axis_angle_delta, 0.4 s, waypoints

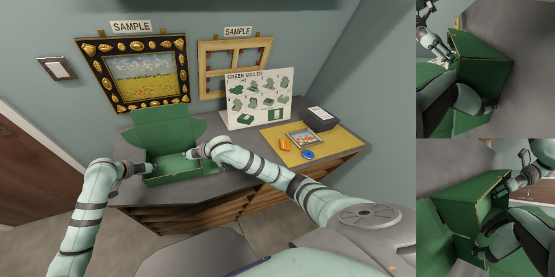R 465 -87 69, 66 -14 -74, 11 99 -9, 30, tips 12 16 104, 18 59 105, 4 59 105. L 477 112 17, 54 0 -84, 6 100 3, 5, tips 12 -29 104, 17 -47 104, 3 -48 103. Base. Head -18 44. Camera 105 -26 564, 64 -22 -74, -31 -95 2

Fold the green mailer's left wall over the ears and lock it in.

right position: 1.3 5.8 5.3; rotation: 0.65 0.76 -0.04 12.5; gripper: 2.1; thumb: 0.1 0.6 0.0; index: 0.0 -0.5 0.0; middle: -0.1 -0.4 0.0
left position: 0.2 0.0 -0.9; rotation: -0.22 -0.94 -0.27 1.6; gripper: 0.0; thumb: 0.2 -1.3 -0.4; index: 0.0 0.5 -0.2; middle: 0.0 0.0 0.0
base: 0.0 0.0 0.0
